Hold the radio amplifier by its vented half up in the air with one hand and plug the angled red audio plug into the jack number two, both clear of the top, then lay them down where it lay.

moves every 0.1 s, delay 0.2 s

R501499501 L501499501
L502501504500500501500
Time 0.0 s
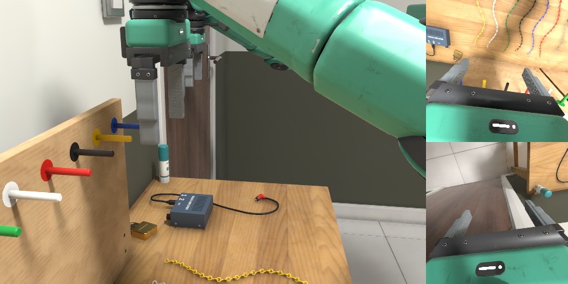C517 R489546527500600500485500401110e558528578 L489535372500600500485500401110e555518320

L503506509500500503500e503496498
L505514517501500505500e505497496
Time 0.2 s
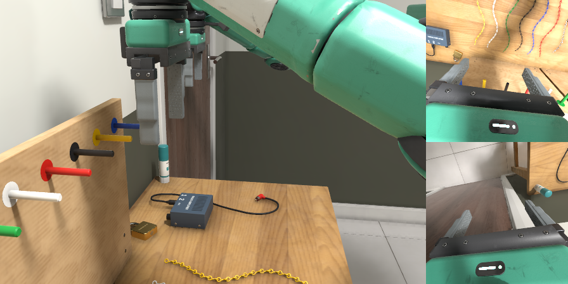C517 R489546527500600500485500401110e558528578 L489535372500600501485501401110e555518320

L507522527501500508500
L509528536501500509500
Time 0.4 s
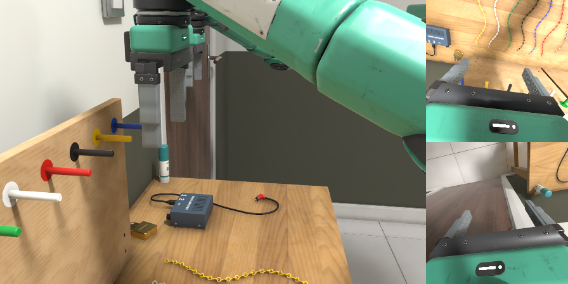C517 R489546527500600500485500401110e558528578 L489537374497600501485500401110e556518319

L511531542502500510500
L513531545502501510500
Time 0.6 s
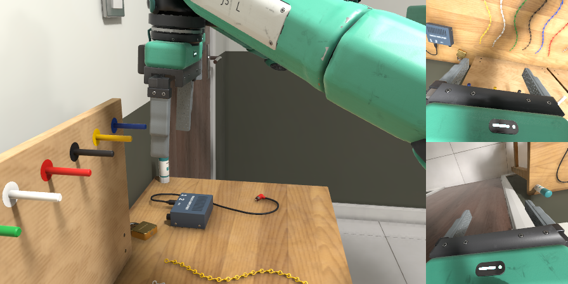C517 R489546527500600500485500401110e558529578 L491543381491600501485500401110e557518318

L514530545502501509500
L514530545502500509500
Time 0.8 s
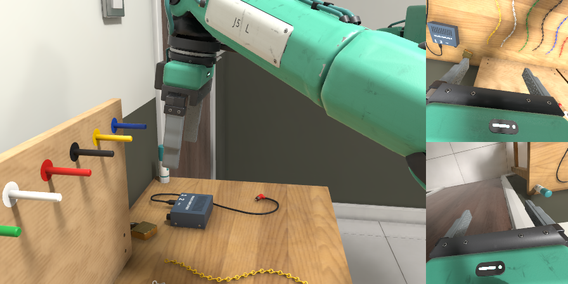C517 R489546527500600500485500401110e558528578 L493550390484599502485500401110e557521319

L514530546502500509500e485512515
L514530546502501510500e484515517
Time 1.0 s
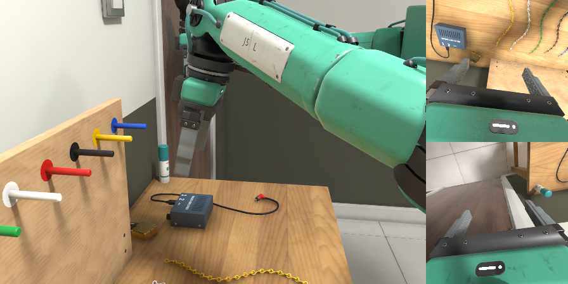C517 R489546527500600500485500401110e558528578 L496557400478597503484500401110e555524320

L513530546502501510500e482522521
L512532545502500510500
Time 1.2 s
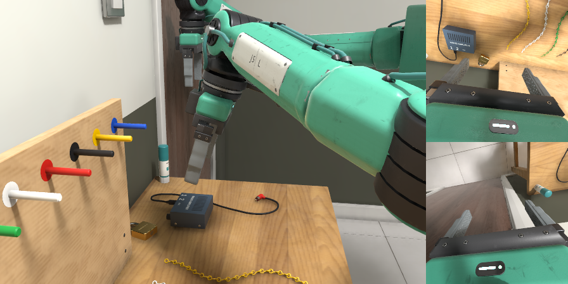C517 R489546527500600500485500401110e558528578 L498562407473596504485500401110e552527323

L511532543503500511500
L508533539503500512500
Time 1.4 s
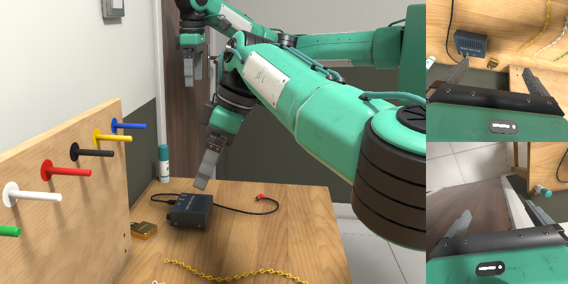C517 R489546527500600500485500401110e558528578 L500569417466594505484500401110e548531327

R502499500 L505532533502501512500
L502527524502501511500
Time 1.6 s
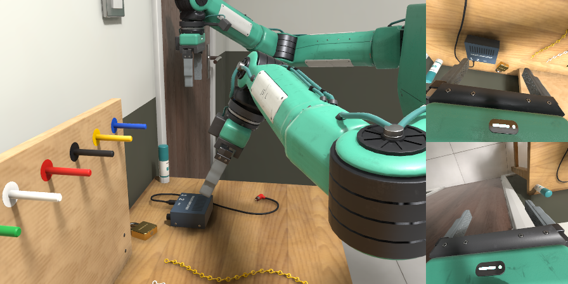C517 R489546527500600500485500401110e558528578 L503578428456590507484500401110e544536333

L500518514502500508500
L500510506501500505500
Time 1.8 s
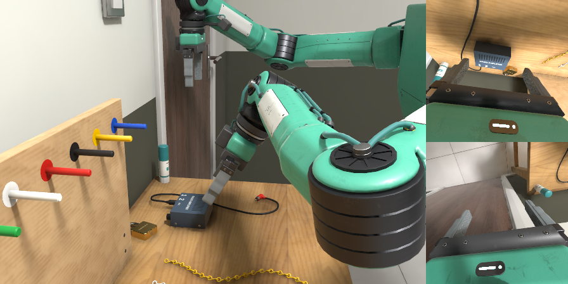C517 R489546527500600500485500401110e558528578 L503585435449586508483500401110e542542338

hold
hold
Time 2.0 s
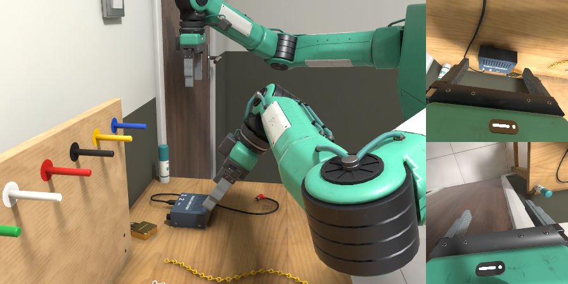C517 R489546527500600500485500401110e558528578 L503588437445583509484500401110e541546340

hold
hold
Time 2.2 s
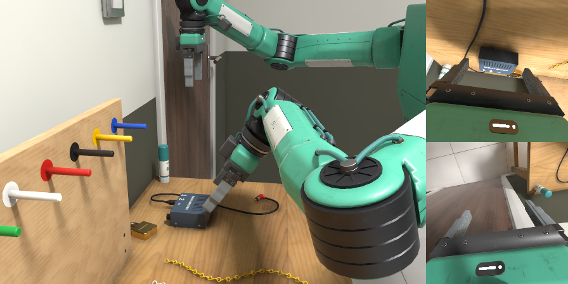C517 R489546527500600500485500401110e558528578 L503589437444582510483500401110e541547340

hold
L501498500
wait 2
L501500500
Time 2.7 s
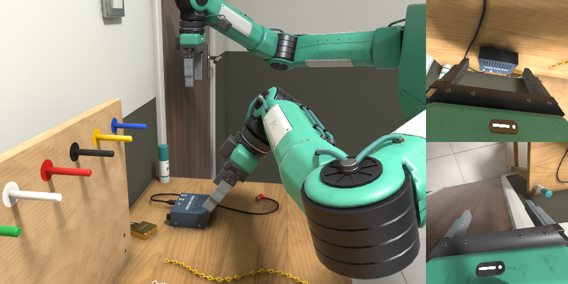C517 R489546527500600500485500401110e558528578 L503589437444582510483500401110e541547340

L499503500
L495507500
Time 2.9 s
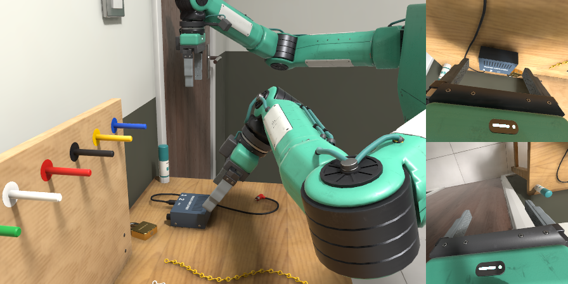C517 R489546527500600500485500401110e558528578 L503588437444582510483500401110e541547340

L491513500
L488518501e499504503
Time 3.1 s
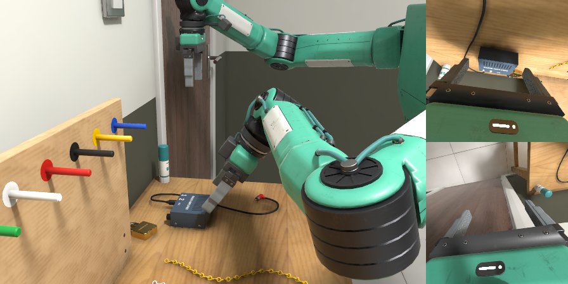C517 R489546527500600500485500401110e558528578 L502590437444582509483500401110e541547340

L488519501
L489516502500499500500
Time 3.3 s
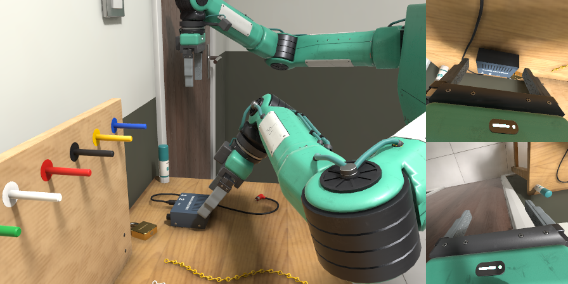C517 R489546527500600500485500401110e558528578 L500593437444582509483500401110e542548340

L493511501
L496505501
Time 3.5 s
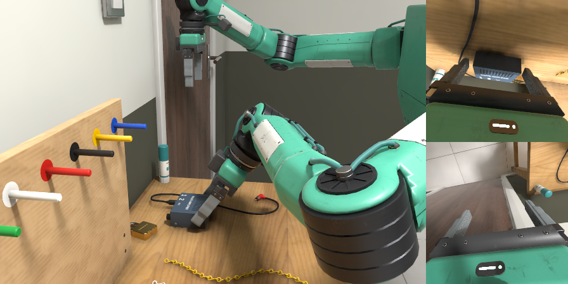C517 R489546527500600500485500401110e558528578 L497597438444582509484500401110e541549341

L499502500
hold
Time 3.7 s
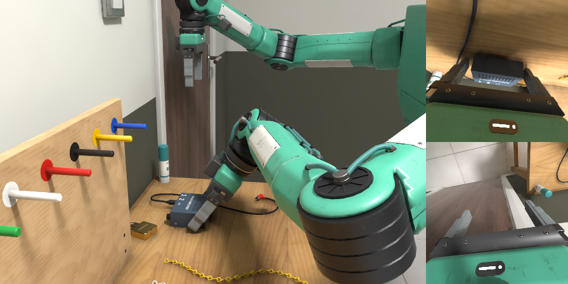C517 R489546527500600500485500401110e558528578 L495599438444582509484500401110e541550342

hold
L501499500500500500460
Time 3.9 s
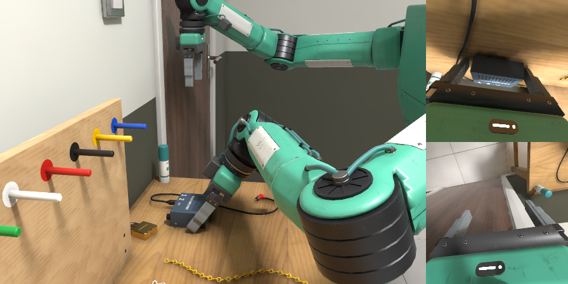C517 R489546527500600500485500401110e558528578 L495600438444582509484500401110e541551342

L501499500500500500460
L501498500500500500460
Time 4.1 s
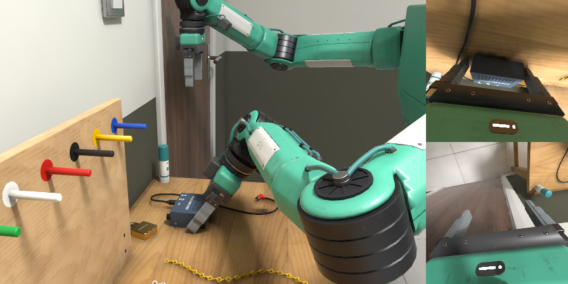C517 R489546527500600500485500401110e558528578 L495600438444582509484500401110e541551342

L501498500500500500490
L501498500500500500490
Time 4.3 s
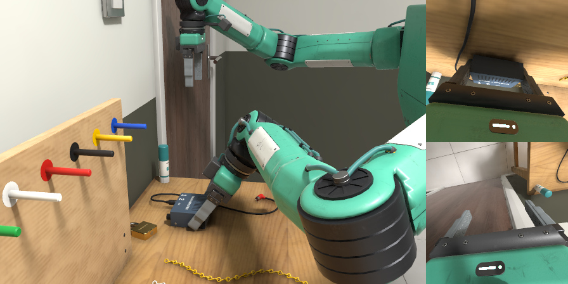C517 R489546527500600500485500401110e558528578 L495600438444582509484500401090e541551342

L501499500500500501490
hold
hold
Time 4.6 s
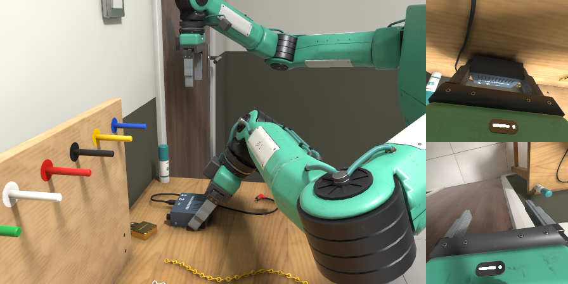C517 R489546527500600500485500401110e558528578 L495600438444583509484500401090e541551342

hold
hold
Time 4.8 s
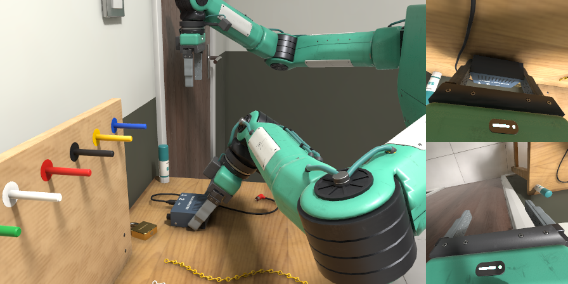C517 R489546527500600500485500401110e558528578 L495600438444582509484500401089e542551342

hold
R505502495500495500460e501495502 L501492500499502500500
R510506488500488500460e502491504 L501485500499504500500
R518511477500478501460e504489506 L503474499497509501500
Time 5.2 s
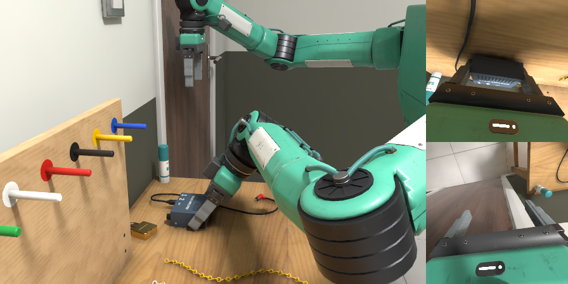C517 R489546527500600500485500401110e558528578 L495600438444582509484500401089e542551342

R524516467500469501500e503483506 L505466497494516502500
R529521459500463500500e501477504 L508462494491525503500
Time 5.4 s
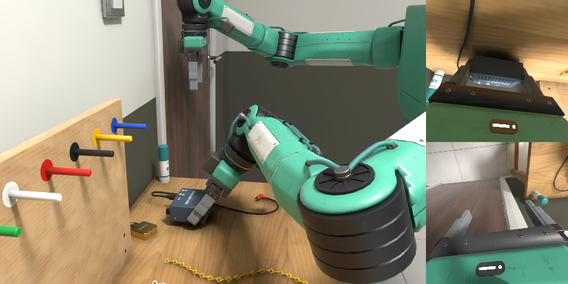C517 R491547525500600500493500400110e559526579 L495597438444582510481499402089e541549341

R531523456500460499500 L510464491489531503500
R533522454499459499469 L510466490489534505500
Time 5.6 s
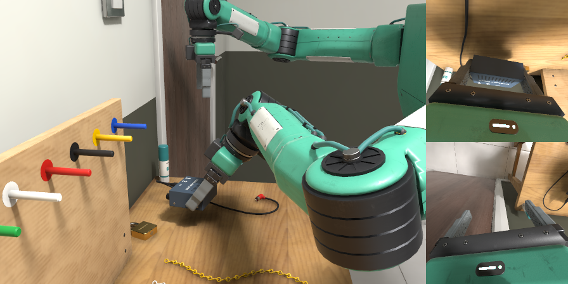C517 R497552516499600501522501403102e560523581 L497589437445582514466493406089e541544339

R533525453499459499500e490502487 L512473489489535506500
R531524453500459500500e488500483 L512475488489535508500
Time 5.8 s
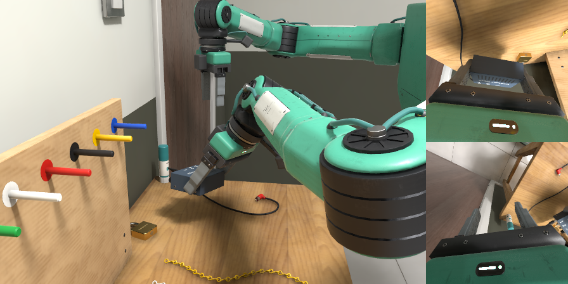C517 R504557506500600501551501414061e559520580 L499581435447582521444485418089e543537334

R531523454500459500500e486507479 L513479487489534509500
R531524455500458500500 L512483489490532509500
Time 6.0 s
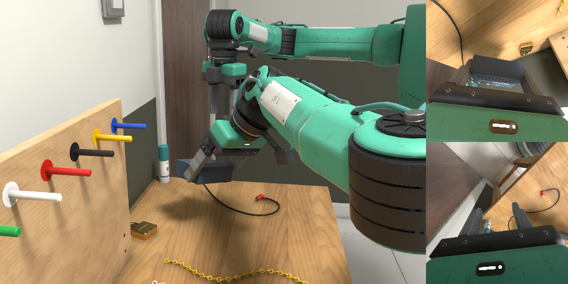C517 R511563496500600500574500433060e557521577 L501576433449582528426475437089e547533329

R529525456500457500500 L510488491492529508500
R527525459500456500500 L507491494494521507500e514492488
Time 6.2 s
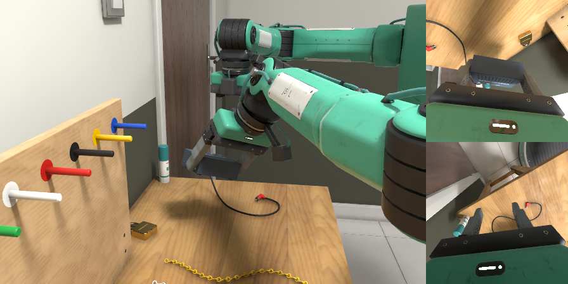C517 R517568486500600500591500459060e554522573 L504572430452581534415466460089e552529323

R525526462499456499500 L505495496497513505500e509492493
R521526468499455499500 L503497499498506502500e503495497
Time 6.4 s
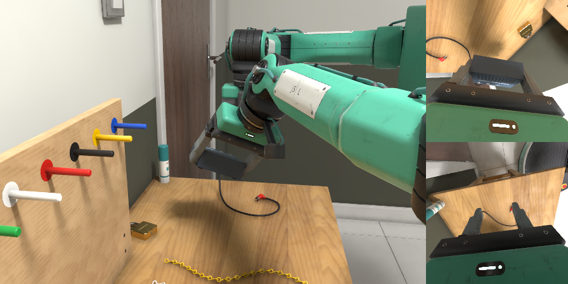C517 R523574477500600501600500491060e551525567 L505569428454580539411459479089e557527319

R518526474500455500500
R514524481500459501500
